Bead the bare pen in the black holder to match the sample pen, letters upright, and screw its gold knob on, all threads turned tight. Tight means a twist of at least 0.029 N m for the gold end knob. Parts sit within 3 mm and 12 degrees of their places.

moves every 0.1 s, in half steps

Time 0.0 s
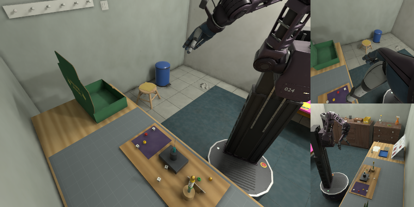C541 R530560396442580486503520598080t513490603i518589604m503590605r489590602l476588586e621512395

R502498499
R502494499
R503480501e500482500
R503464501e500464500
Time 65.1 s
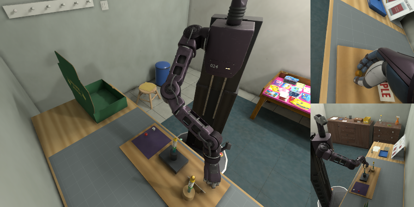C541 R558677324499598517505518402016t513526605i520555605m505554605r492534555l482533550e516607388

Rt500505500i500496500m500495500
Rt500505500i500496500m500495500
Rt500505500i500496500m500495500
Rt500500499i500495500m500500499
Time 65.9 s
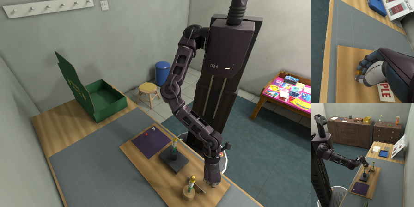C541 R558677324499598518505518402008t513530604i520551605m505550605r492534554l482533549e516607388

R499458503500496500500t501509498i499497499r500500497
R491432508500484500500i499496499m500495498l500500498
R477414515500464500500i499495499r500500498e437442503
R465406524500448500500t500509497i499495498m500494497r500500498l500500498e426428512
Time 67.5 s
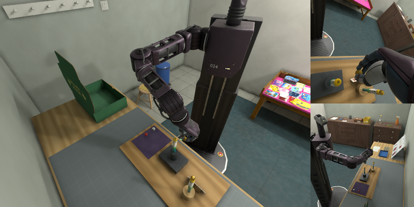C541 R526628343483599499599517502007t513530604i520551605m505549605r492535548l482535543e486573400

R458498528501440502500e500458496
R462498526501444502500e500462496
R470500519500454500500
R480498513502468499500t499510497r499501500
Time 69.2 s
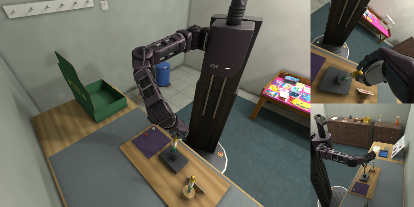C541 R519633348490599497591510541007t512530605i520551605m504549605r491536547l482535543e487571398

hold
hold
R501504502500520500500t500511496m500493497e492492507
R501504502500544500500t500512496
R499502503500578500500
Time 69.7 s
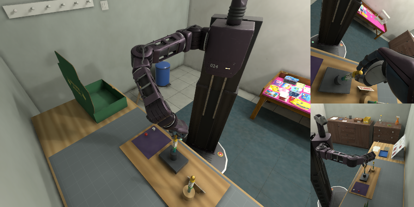C541 R519633348490599499596510527007t512530605i520550605m504549605r491536547l482535543e485570400

R498504501500604500500
R498504501500618500500e460472564
R501504502500618500500
R504502503500602500500
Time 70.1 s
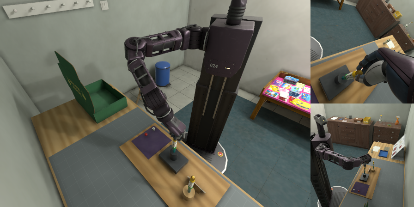C541 R518633348491599507587511451007t512530605i520550605m504549605r491536547l482535543e478565412

R504502503499584498500e493456520
R503502501499574498500e503446505
R501502502500572500500
R502502503500572500500
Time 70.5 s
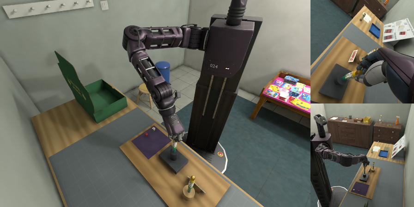C541 R518633348497599510547510412007t512530604i520550605m504549605r491536547l482535543e478555414

R502504503500574500500
R501504502500578500500
R501502502500596500500
R503502501500614500500e514526464
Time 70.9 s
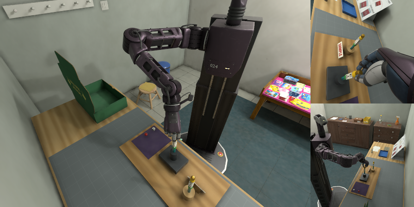C541 R518633349503599510491511401007t512530604i520550605m504549605r491536547l482535543e477559413

R504504500498622501500e534508438
R504504500501624502500e558468415
R505504502501624502500e581438404
R503502501502624503500e598422409
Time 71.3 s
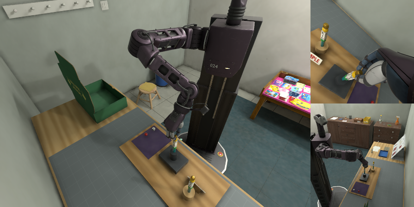C541 R519633348510599505425511435007t512530605i520550605m504549605r491536547l482535543e488554398

R501502502502624503500e608428419
R500502500501626502500e589460438
R501502502501626502500e564494455
R501502502501618502500e546506467
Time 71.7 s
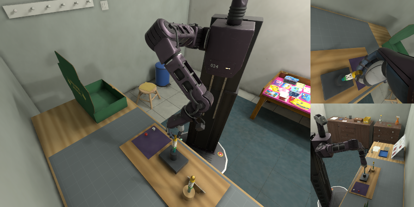C541 R519633348509599495405510529007t512530604i520550605m504549605r491536547l482535543e506545384

R504502503501594502500e551494472
R504502500500566500500e558476477
R504502500500536500500
hold
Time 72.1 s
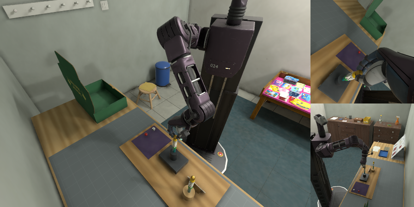C541 R519633348505599491431510572007t512530604i520550605m504549605r491536547l482535543e515542380

Re506498499
hold
hold
Rt501511497
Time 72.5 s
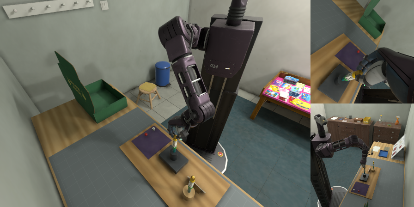C541 R519633348505600492432510573007t512530604i520550605m504549605r491536547l482535543e516542380

R502502499500496500500t500505498i500498499m500497498
R500502500500490500500t500499500i500501500m500501500
R501502502500478500500t500498500i500503500m500503500
R501500502499462498500t500496500i500505500m500505501
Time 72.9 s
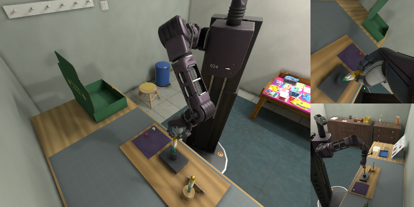C541 R519633348507599492424510564011t512528605i520552605m504550605r491536547l482535543e516541380

R501500502499432498500t500493499i500506500m500507500r500500501l500500501e474494515
R501498502501406497500t501494500m500505500r501497503l501498503e442506528
R501498502500392496500t501497500i500501500m501503500r500498505l500498504e427518537
R500498500498390497500r500499503l500499502
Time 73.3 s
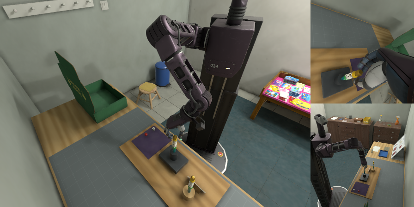C541 R519633348513599499401513502022t512522604i520557605m505556605r492534551l482533546e506542385

R502500499500390496500r500500502l500500501e437504547
R503498498503388496500r500500502l501500501e426522555
R503498498501390497500e415548566
R502500499501390497500e414562576
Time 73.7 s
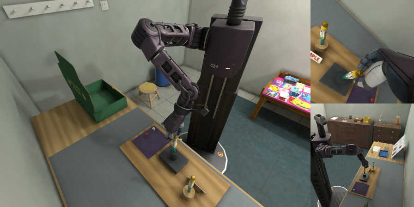C541 R519633348511599511430515430021t513522604i520556605m505556605r492534553l482533547e491546396

R502500499503388498500r500500502l500500501e427554575
R502500499503388498500l500500501e450536562
R504498500502390499500r500500502l500500501
R504500500502392499500l500500501
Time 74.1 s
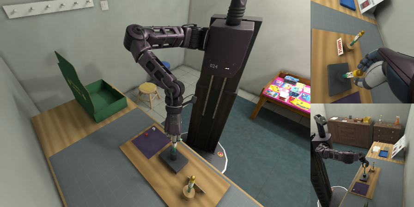C541 R519633349499598518503518402021t513522604i520556605m505556605r492534555l482533549e481554409

R503498498500402500500l500500501
R503498496499412498500l500500501e491512512
R503498498499414498500
R502500503500412500500
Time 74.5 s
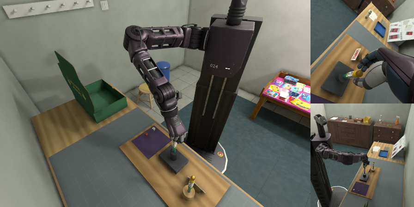C541 R519633348489598514562518424021t513522604i520556605m505556605r492534555l482533550e479555410

R504500503500406500500
R504500503500398500500
R505500502500392500500
R504500503500388500500e525530459
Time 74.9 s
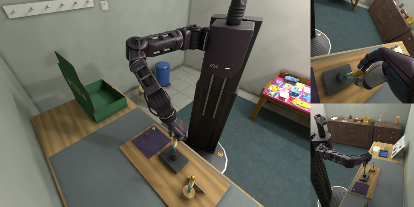C541 R518633348483598504595518476021t513522604i520556605m505556605r492534555l482533550e480565407

R504500503500388500500
R503498501500388500500
R501500502500388500500
R501500502501406502500
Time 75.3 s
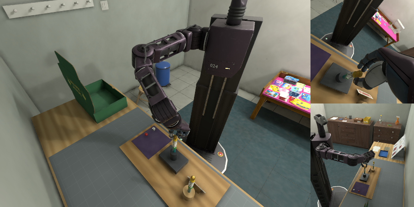C541 R519633348488599490579516560021t513522604i520556605m505556605r492534555l482533550e487569397

R501500502499430503500
R501498502499462503500e536434466
R501498502
R500496500498498501500
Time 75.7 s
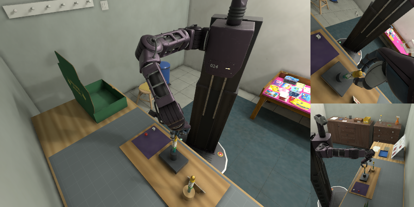C541 R519633348489599487562517576021t513522604i520556605m505556605r492534555l482533550e494559391

hold
hold
R503500501501504502500t500505500i500497500m500496500
R504500500501508502500
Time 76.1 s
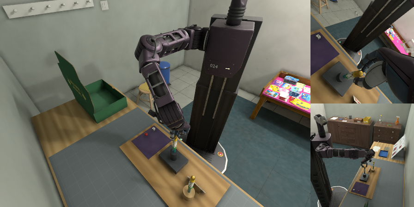C541 R518633348489598487563517576018t513524604i520555605m505555605r492534555l482533550e494559391

R504500500500518500500i500497500m500495500
R503498501500530500500t500504500i500497500m500495500
R503498501500562500500t500504500i500497500m500495500e479492523
R503500501500594500500t500504500i500496500m500495500
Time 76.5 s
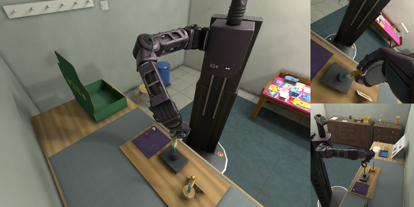C541 R519633348486598490579517558010t513528605i520552605m505550605r492534555l482533550e491558393

R503500501500610500500t500501500i500500501m500499500
R503498501500612500500t501505498i500499500m500498499e457502554
R502498499498612501500t501511497i499498499m499497498r500500498l501500498
R502500499498612501500t501513495i499495498m499495497e471486546
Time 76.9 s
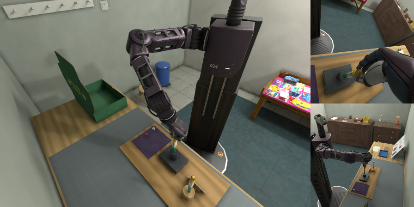C541 R518633348482598505595518473008t513530604i520552605m505549605r492534555l482533549e483557403

R503498498499606498500m499494497r500500497e479482537
R503498498499598498500i499493498m500494498l500500498
R503498501499588498500t502510497i499492497r500500498
R503496501500574500500r500500498l500500498e527434487
